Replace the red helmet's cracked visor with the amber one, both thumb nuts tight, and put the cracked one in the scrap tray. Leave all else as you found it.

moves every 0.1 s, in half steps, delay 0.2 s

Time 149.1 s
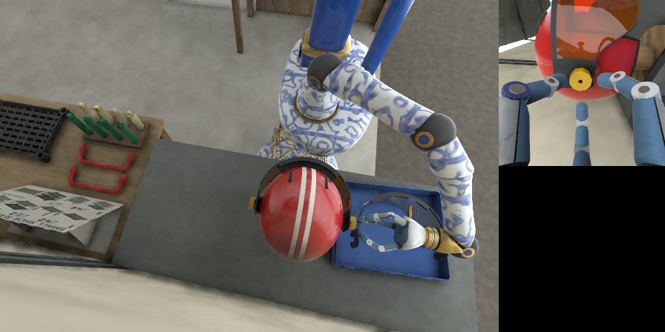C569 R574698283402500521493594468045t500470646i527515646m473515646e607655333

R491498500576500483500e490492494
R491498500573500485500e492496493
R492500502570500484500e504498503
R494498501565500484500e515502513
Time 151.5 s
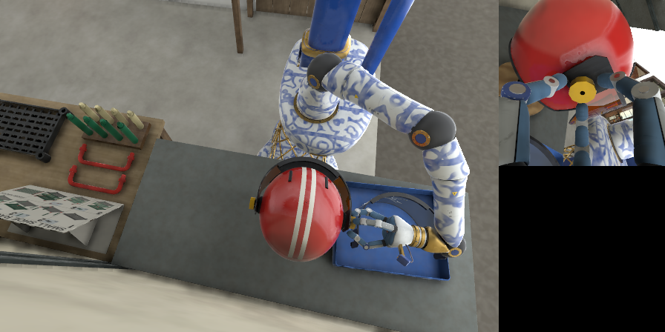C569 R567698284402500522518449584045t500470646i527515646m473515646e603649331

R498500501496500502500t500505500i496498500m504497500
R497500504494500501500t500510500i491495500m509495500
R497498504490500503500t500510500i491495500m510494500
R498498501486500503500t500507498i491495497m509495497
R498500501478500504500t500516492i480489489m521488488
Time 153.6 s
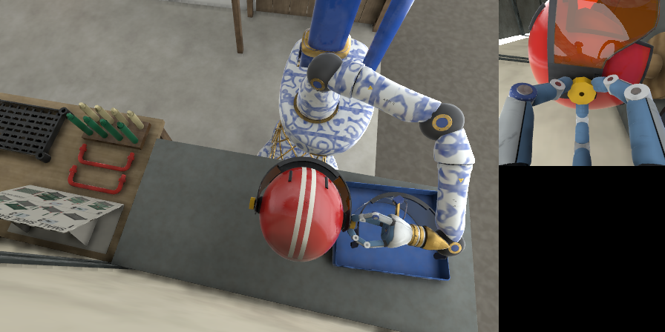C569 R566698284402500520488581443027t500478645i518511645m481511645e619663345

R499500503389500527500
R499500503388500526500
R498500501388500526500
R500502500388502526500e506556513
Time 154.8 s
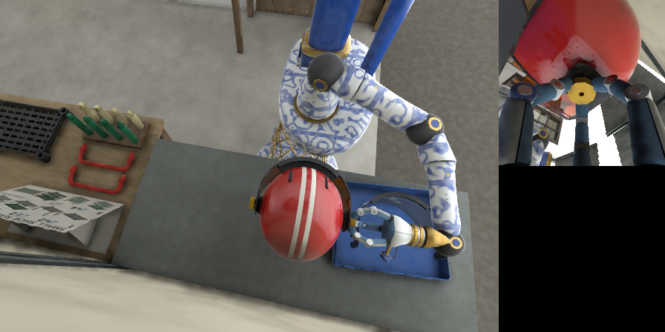C569 R566698285402500521500400498027t500478645i518511645m481511645e623689352

R499500498389500527500
R499500498388500526500
R499500498396500524500
R499500498435500516500
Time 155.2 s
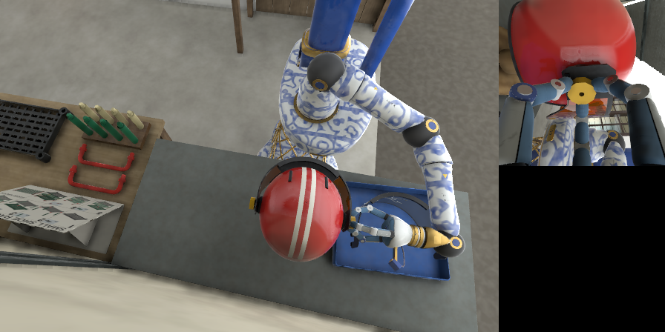C569 R566698285402500521516432571027t500478645i518511645m481511645e622693352

Ri471478477m530478476
R499500498496502500500
hold
hold
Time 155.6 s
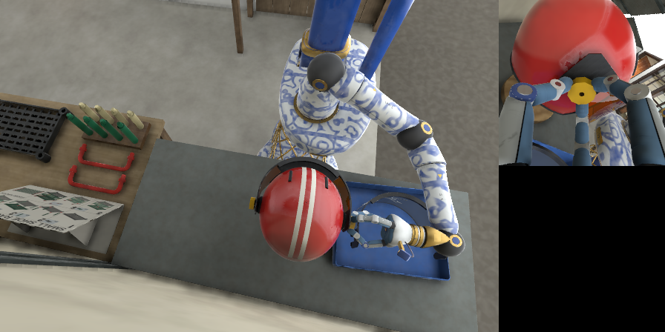C569 R566698285402500521520466592027t500478645i518511645m481511645e621696352

R499500498504500500500t500521489i477483485m524483484
R499500498508500498500t500508497i492494496m509493496
R499500498512500497500t500499500i501500500m500500501
R497500499516500497500t500499500i501500500m499501500
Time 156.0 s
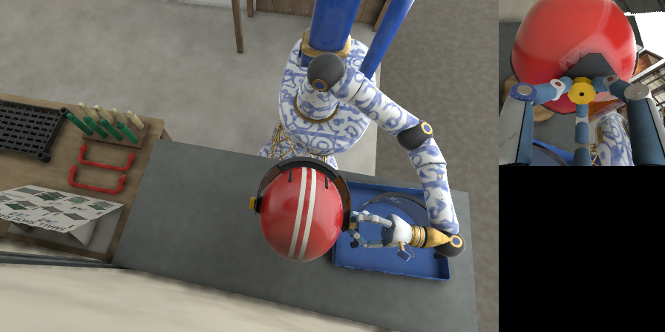C569 R566698285402500521520466592028t500478645i518511645m481511645e621696352

R497500499524500495500t500498500i501500500
R497500499538500491500t500498500i502500500m499501499
R498500501568500485500t500496500i504500500m497502500
R500500500594500479500t500497500m497502500
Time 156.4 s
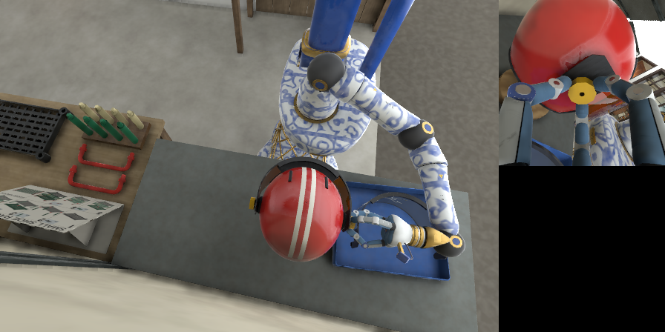C569 R566698285402500521519453586033t500476646i520514646m479512646e621693352

R500500500608500474500m498501500
R500500500609500473500t500498500i502501500m498501500
R500500500609500473500t500498501
R500500500609500473500t500498501i502502501m498501501
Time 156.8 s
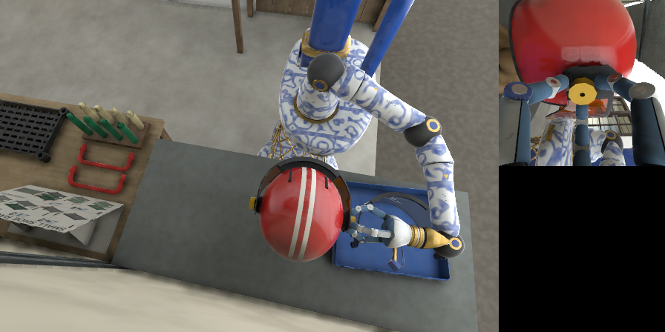C569 R566698285402500522508407536039t500473646i524513646m476514646e623685351

R500498500609500473500t500498501
R501498502609500473500
R501500502609500473500i501500500m499500500e496462491
R498500501609500473500i501500500
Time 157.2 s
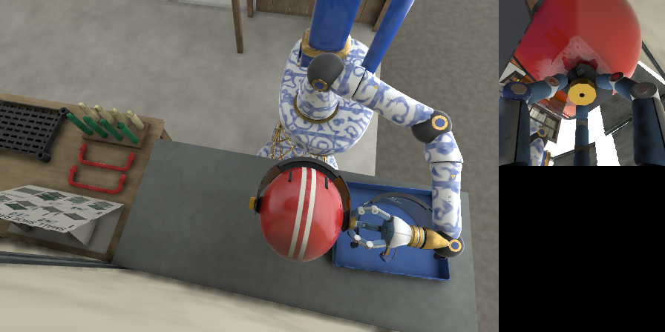C569 R566698285402499521491410458044t500470647i526515646m474515647e623674349

R498500501609500473500
R500500500609500473500
R500500500609500473500
R500500500609500473500
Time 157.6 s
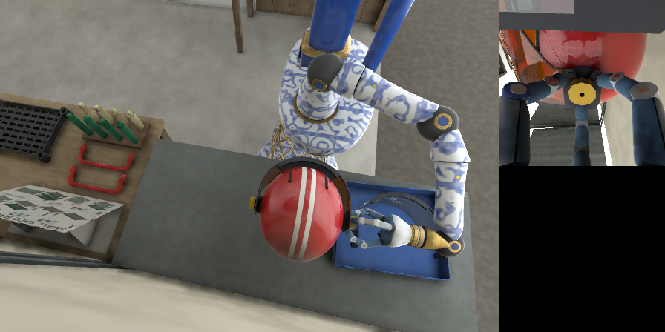C569 R566698285402500521480470407045t500470647i526515646m474515647e621666346

R500498500610500475500e485472487
R500498500610500475500
R500500500609500473500
R498500501609500473500
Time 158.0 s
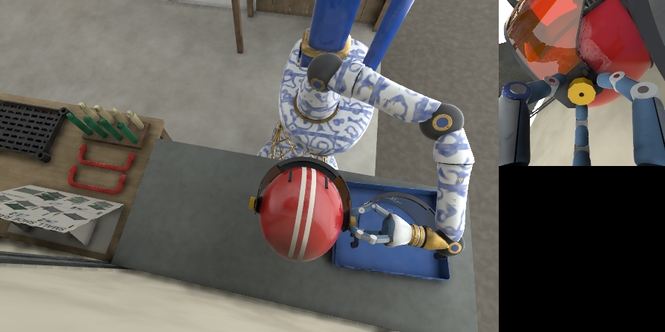C569 R566698285402500521482550415045t500470647i526515646m474515647e617659342

R498500501610500475500
R500500500610500475500
R500500500610500475500
R500500500609500473500e478484482
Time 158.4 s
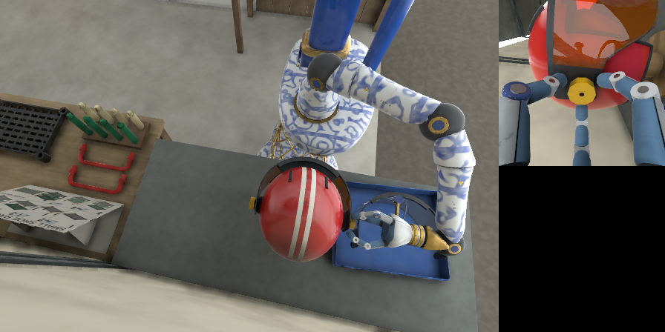C569 R566698285402500521495597478045t500470647i526515646m474515647e612653338

R500498500608500476500
R500500500610500475500
R500500500610500475500e486494489
R500498500609500473500e495498494
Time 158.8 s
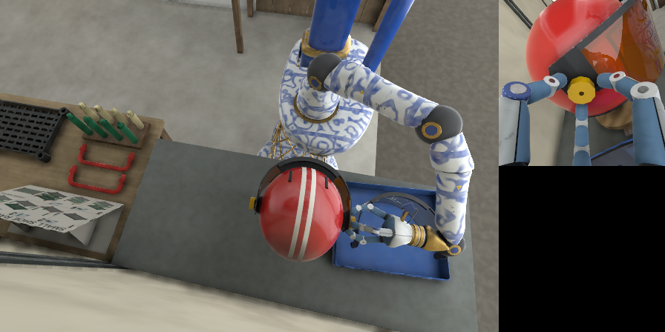C569 R566698285402500521512583554045t500470647i526515646m474515647e607650334

R500498500610500475500e501500502
R498500501610500475500
R500500500608500476500
R500500500602500477500e482494486
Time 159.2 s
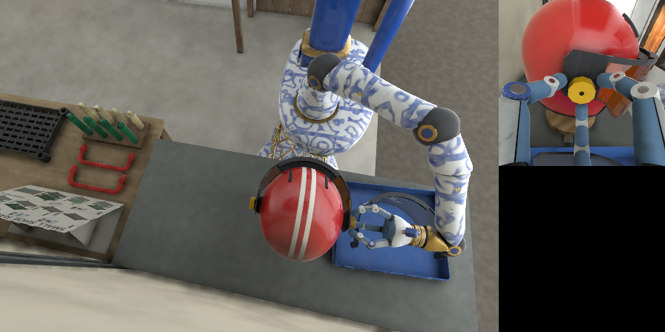C569 R566698285402500521521515597045t500470647i526515646m474515647e606650333

R498500501566500485500
R500500500526500494500
R500500500
hold
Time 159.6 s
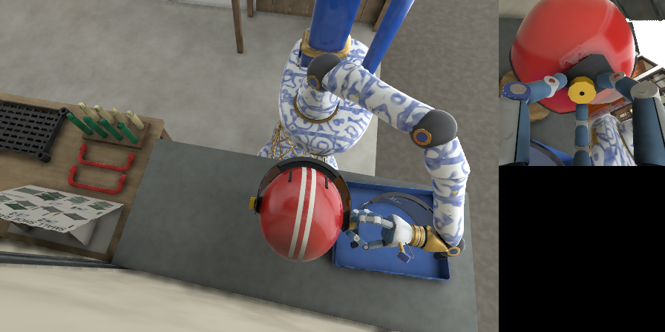C569 R566698285402500521519457588045t500470647i526515646m474515647e603649331

Rt500503500i498499500m503499500
R500498500496500500500t500509500i493496500m508496500
R500498500494500501500t500504500i497498500m503499500
R498500501490500503500t500509497i489494496m511493496
R498500501486500503500t500519491i476486487m524486487
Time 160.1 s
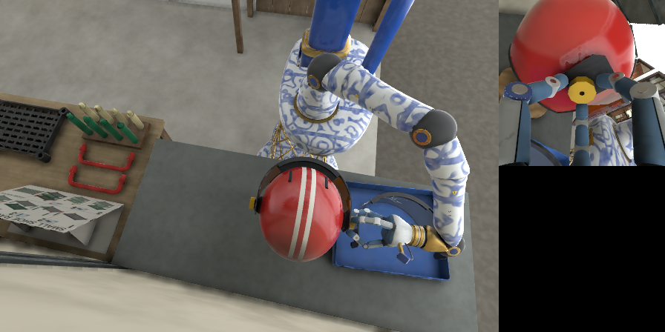C569 R566698285402500521519458589036t500475647i523513647m478513647e603648331

R500500500476500505500t500527486i469482479m532481478
R500500500462500509500t500525487m530482480
R502500499435500516500t500525486i470483480m529481479
R502500499406500521500t500526485i469482478m530480477
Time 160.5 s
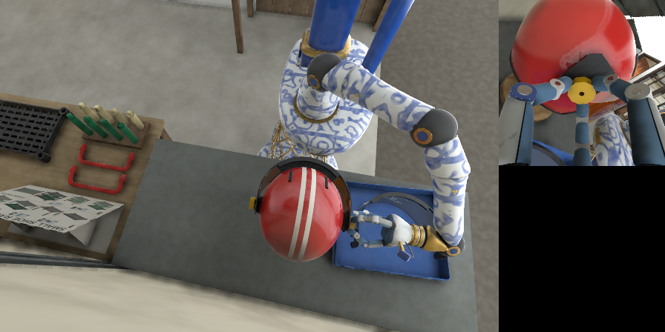C569 R566698285402500521520471594028t500478646i519511645m482512645e604649332

R500498500392500524500t500528484i467481476m532479475
R501500502388500526500i467480476e529514524
R501500502388500526500
R501500502388500526500
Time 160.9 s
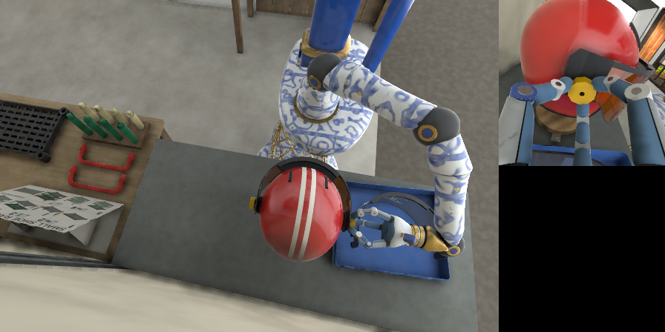C569 R566698285402501521519548586027t500479645i519511645m482512645e609651335

R500500500388502526500
R500500500388502526500
R501500502388500526500e527528518
R501500502389500527500
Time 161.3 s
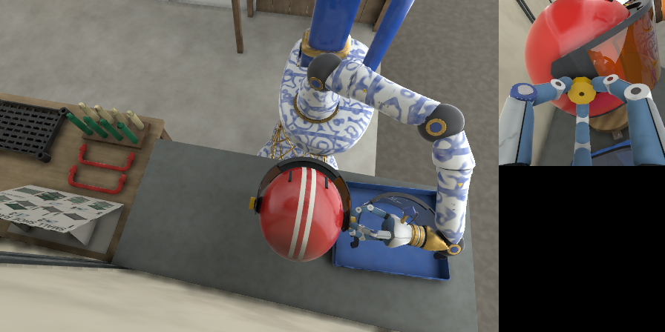C569 R566698285402501521508594532027t500479645i519511645m482512645e613655339

R501500502389500527500
R500500500388500526500
R500500500388500526500i468480476m532478475e520538519
R501500502388500526500
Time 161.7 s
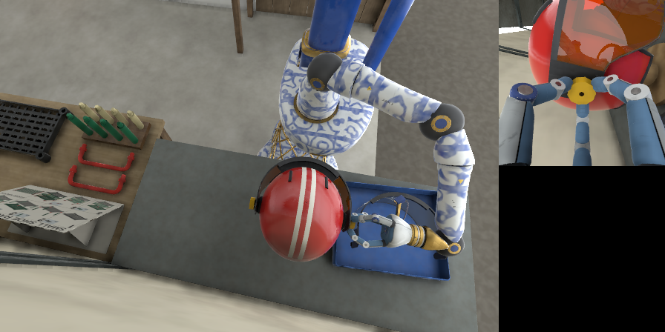C569 R566698285402500521490588453027t500479645i518511645m482512645e618661343

R501500502388500526500
R498500501390502525500
R498500501390502525500
R500500500389500527500
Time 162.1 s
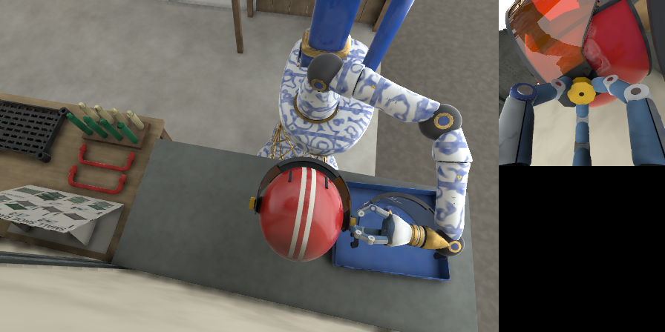C569 R566698285402500520480523405027t500479645i518511645m482512645e622669347

R501500502389500527500e510550520
R500500500388500526500
R498500501388500526500
R498500501388500526500
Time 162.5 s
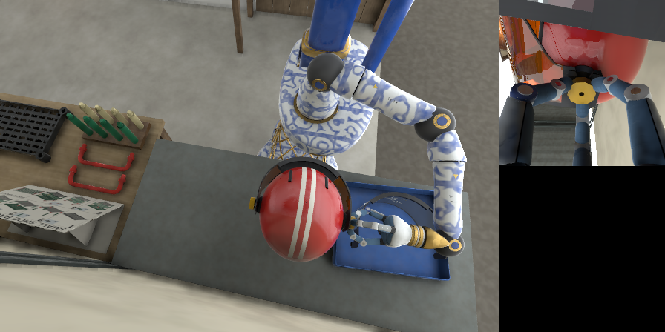C569 R566698285402499521483444419027t500479645i518511645m482512645e623678350

R498500501388502526500e495554509
R500500500389502527500i469479476
R500502500391500527500e495532504
R500500500389500527500e498510501
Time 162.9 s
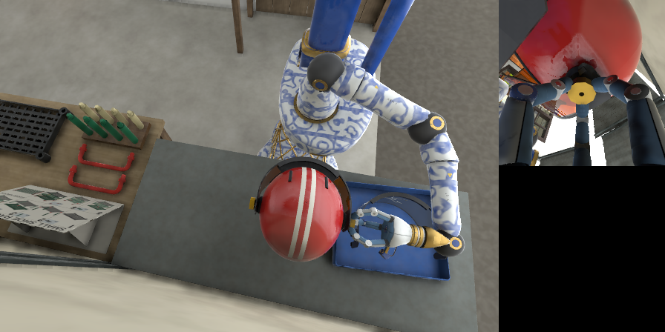C569 R566698285402500521497401487027t500479645i518511645m482511645e623688352

R499500498388500526500
R499500498388502526500
R499500498391500527500
R499500498397500526500
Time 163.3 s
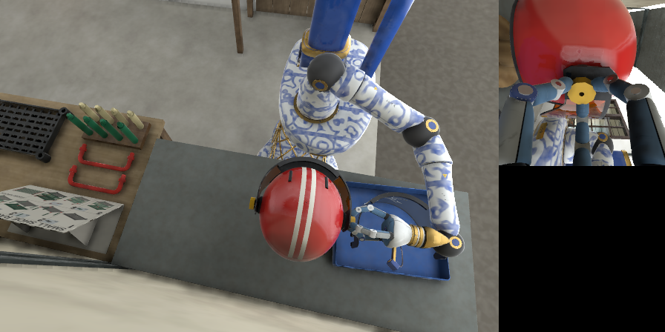C569 R566698285402500521515431570027t500479645i518511645m482512645e622693352

R499500498434500515500
R499500498474502506500m531477475
hold
hold
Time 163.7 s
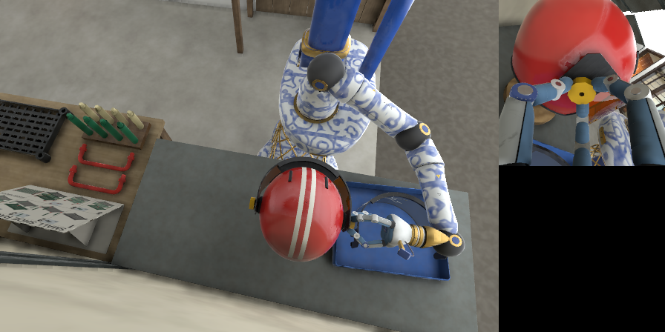C569 R566698285402501521520474594027t500479645i518511645m482512645e620698352

R500500500500500500500
hold
hold
hold
R500500500500500500500
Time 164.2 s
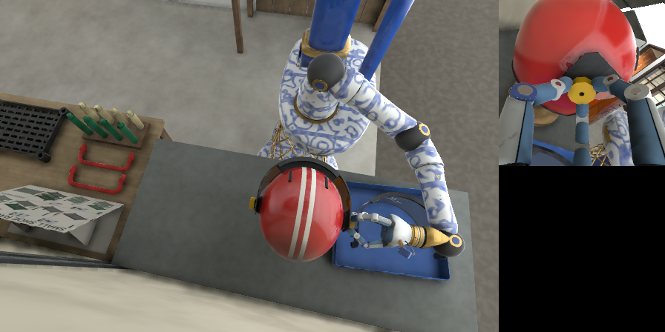C569 R566698285402500521521475595027t500479645i518511645m482511645e620698352

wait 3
Rt500527485i470480478m531479477
R499500498504500498500t500513494i485489492m516488491
R499500498508500498500t500499500i499500500m501500500
R499500498512500497500i501500500m499500500
R499500498513500496500t500499500i501500500m499501500
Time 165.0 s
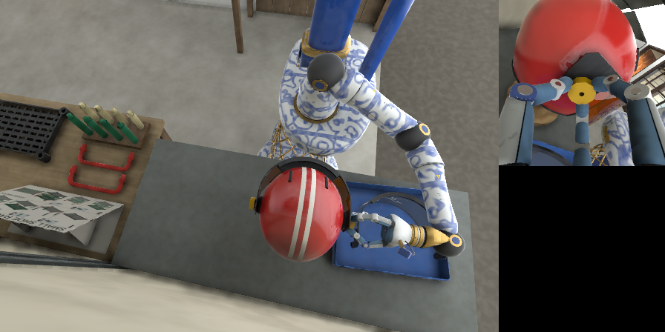C569 R566698285402500521520472594030t500477646i519512646m480512646e620698352

R497500499524500495500t500498500i501500500
R498500501539500492500t500497500i503500500m499501500
R498500501565500484500t500495500i506501500m495503500e511466499
R500500500591500478500t500495500i507501500m495503500e514444497
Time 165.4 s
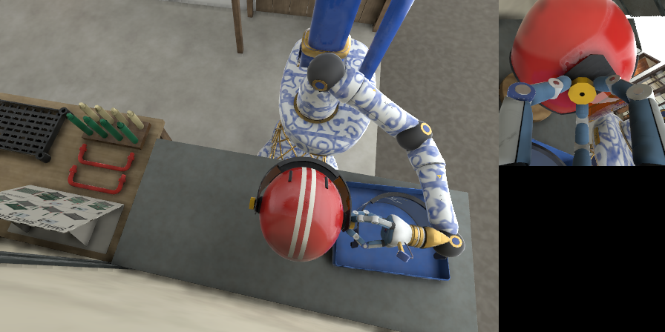C569 R566698285402500521519455587034t500475646i521514646m479513646e621696352

R500500500606500475500m496502500
R500500500609498473500t500498501i502501501
R500500500611500473500
R501500502609500473500
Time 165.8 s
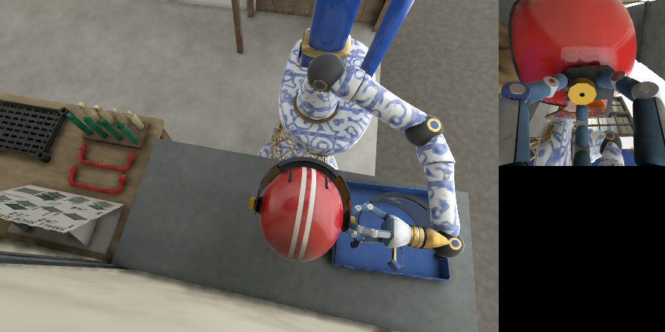C569 R566698285402500521508407535045t500470646i527515646m474515646e623685351

R500500500609500473500i499500500
R501498502609500473500e497462490
R500498500609498473500
R500500500609500473500e496470491
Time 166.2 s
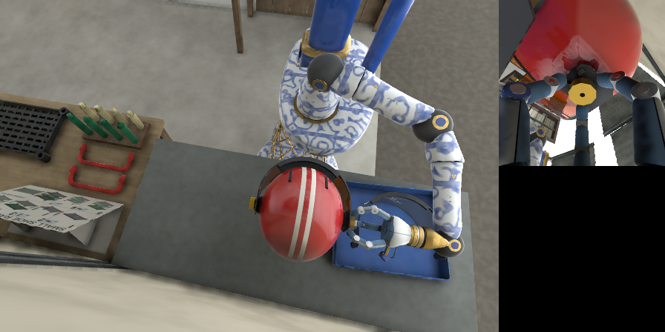C569 R566698285402500521489415448045t500470647i527515647m474515646e623675349

R500500500608500476500
R500500500610500475500
R500500500609500473500
R498500501609500473500
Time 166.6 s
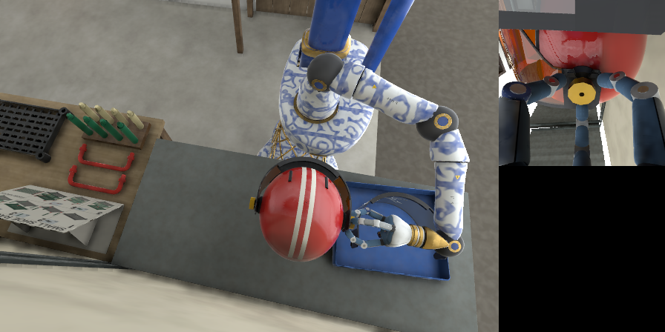C569 R566698285402499521480471406045t500470647i527515647m474515646e621668347

R500500500609500473500
R500498500610500475500e482470482
R500498500610500475500
R500500500610500475500
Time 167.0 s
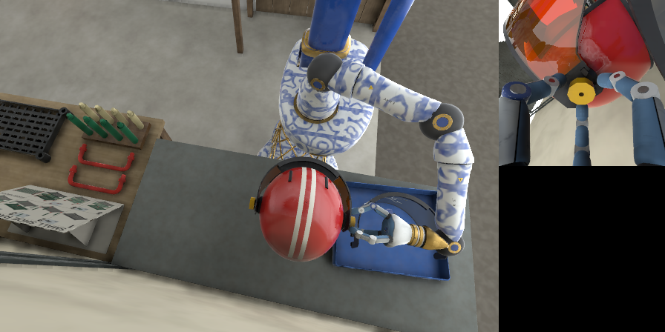C569 R566698285402500521482551416045t500470647i527515647m474515646e618660343

R498500501608500474500
R500500500609500473500
R500500500610500475500e479482484
R500500500608500476500
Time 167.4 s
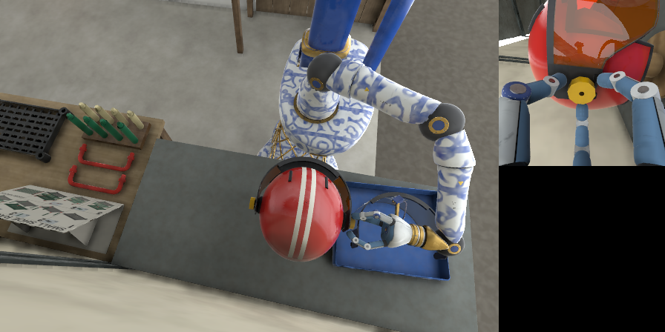C569 R566698285402501520496598479045t500470647i527515647m474515646e613654339

R500500500610500475500
R500498500610502475500
R498500501610500475500
R498500501608500474500e487492491
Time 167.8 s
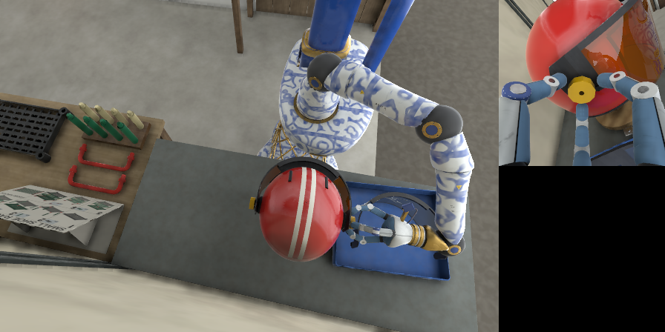C569 R566698285402500521512582555045t500470647i527515647m474515646e608651335

R498498501610500475500e500500500
R501500502610500475500
R500500500610500475500e487494491
R500500500602500477500
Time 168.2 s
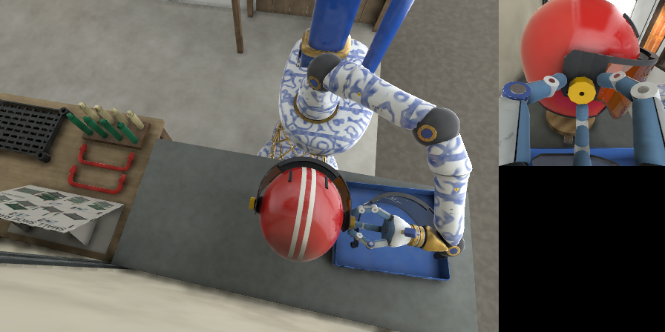C569 R566698285402500521521505598045t500470647i527515647m474515646e605649333

R500500500566500485500
hold
R500498500504500498500
hold
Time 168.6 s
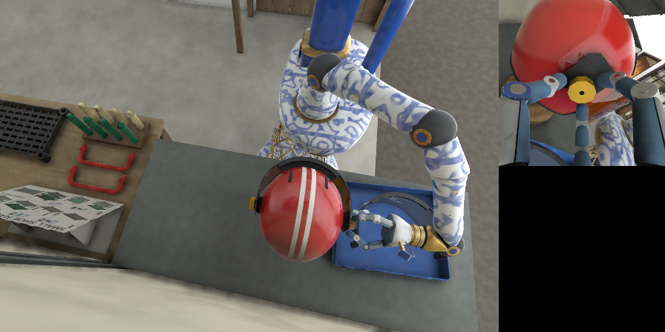C569 R566698285402500521520465592045t500470647i527515647m474515646e603649331

R500500500
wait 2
R500500500498500501500t500506500i495497500m504497500
R500500500494500501500t500511500i490494500m509494500
R500500500490500503500t500505499i495497499m505497499
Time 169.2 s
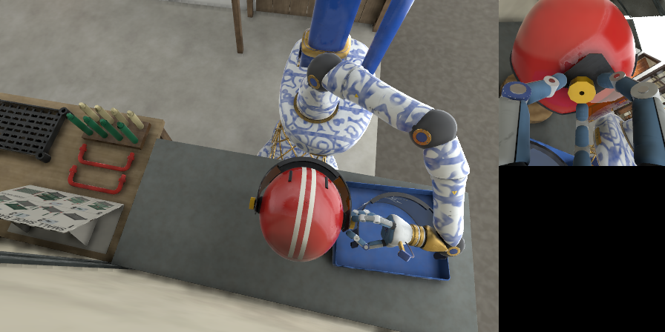C569 R566698285402500521520466592043t500471647i526515647m475515646e603649331

R498498501486500503500t500514494i483490492m517490492
R498498501476500505500t500522488i473484482m526485483
R500498500462500509500t500526486i468482478m530482479
R500500500435500516500i470483480m529482481e524512517
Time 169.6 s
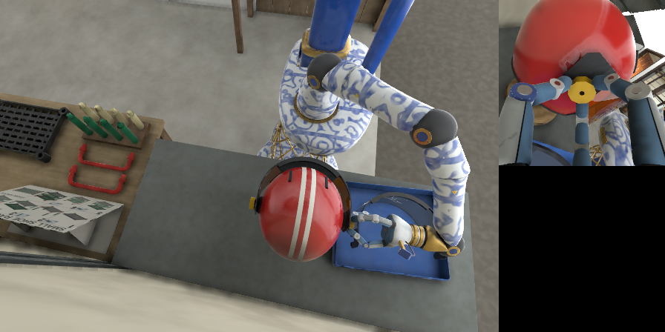C569 R566698285402500521521477595028t500478646i520511645m481512645e604648332

R500500500406500521500t500525486i469482479m530481479e537520526
R501500502392500524500t500527485i467480476m532480477
R502500499388500526500t500527484i467481476m531480477
R502500499388500526500
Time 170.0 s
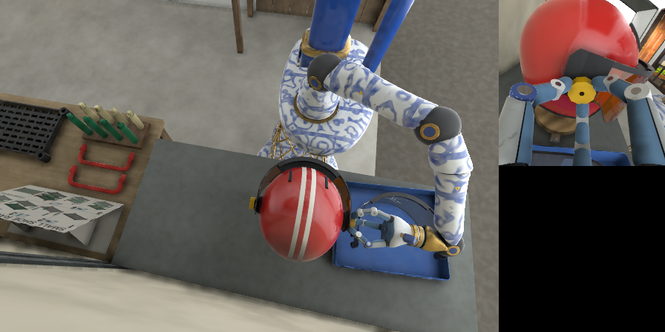C569 R566698285402500521520538590027t500478645i519511645m482511645e609651336

R501500502388500526500e527520523
R501500502388500526500
R501500502391502527500
R500500500390502525500
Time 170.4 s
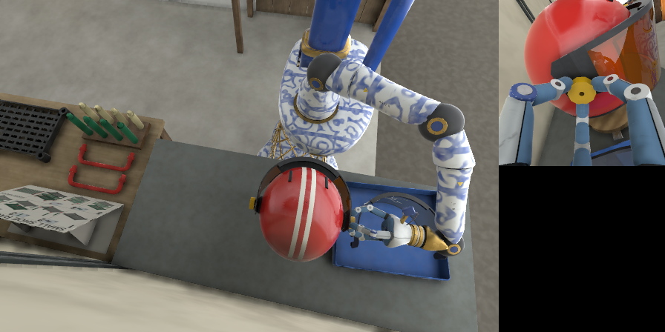C569 R566698285402500521507594533027t500478645i519511645m482511645e614656340

R500500500388500526500e524532522
R501500502389500527500
R501500502389500527500
R501500502388500526500
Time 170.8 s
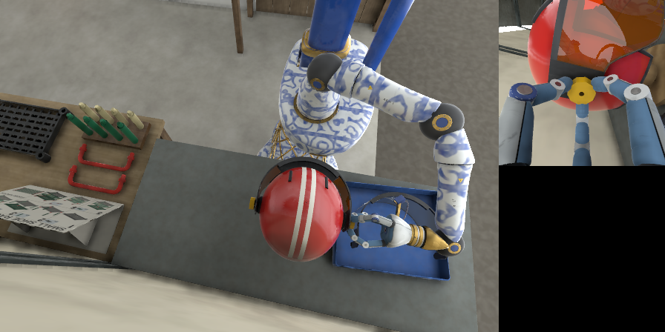C569 R566698285402500521490589454027t500479645i518511645m482511645e619662344

R500500500388500526500e516542519
R500500500390502525500i469480476m531479477
R500500500390502525500
R501500502391500527500
